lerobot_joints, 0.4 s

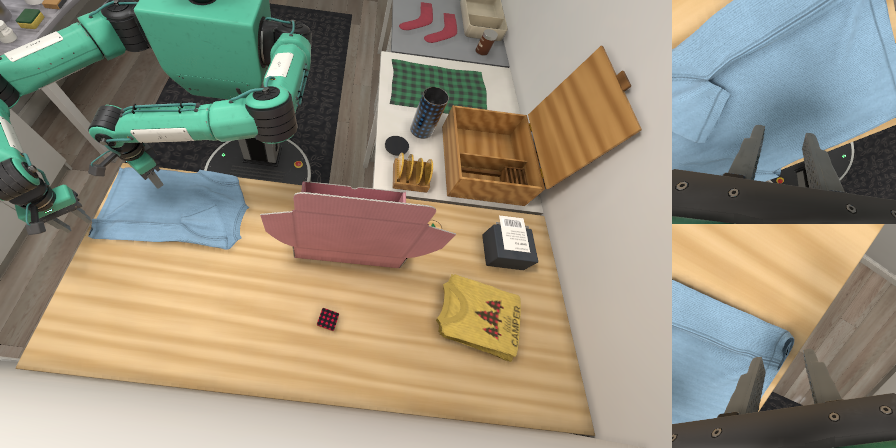R joints 88 42 -83 87 -92 96 6, 670 -254 86, -2 0 -100, 64 -77 -1, 41. L joints 106 6 -100 95 105 -80 51, 515 -94 110, -2 -1 -100, -58 -81 1, 41. Torso joints 514. Base. Camera 991 431 888, -46 1 -89, -10 99 7
{"right_j1.pos": 88.1, "right_j2.pos": 41.6, "right_j3.pos": -82.6, "right_j4.pos": 87.2, "right_j5.pos": -91.6, "right_j6.pos": 96.1, "right_j7.pos": 5.7, "right_grip.pos": 38, "left_j1.pos": 105.8, "left_j2.pos": 6.1, "left_j3.pos": -99.9, "left_j4.pos": 95.0, "left_j5.pos": 105.1, "left_j6.pos": -80.4, "left_j7.pos": 50.6, "left_grip.pos": 37, "t1.pos": 513.9, "forward.pos": 0.0, "left.pos": 0.0, "turn_left.pos": 0.0}

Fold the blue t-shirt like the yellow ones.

{"right_j1.pos": 88.0, "right_j2.pos": 40.7, "right_j3.pos": -82.7, "right_j4.pos": 85.9, "right_j5.pos": -91.1, "right_j6.pos": 96.7, "right_j7.pos": -7.9, "right_grip.pos": 40, "left_j1.pos": 104.4, "left_j2.pos": 13.5, "left_j3.pos": -100.1, "left_j4.pos": 95.6, "left_j5.pos": 104.6, "left_j6.pos": -82.5, "left_j7.pos": 29.0, "left_grip.pos": 40, "t1.pos": 513.9, "forward.pos": 0.0, "left.pos": -0.2, "turn_left.pos": 0.0}
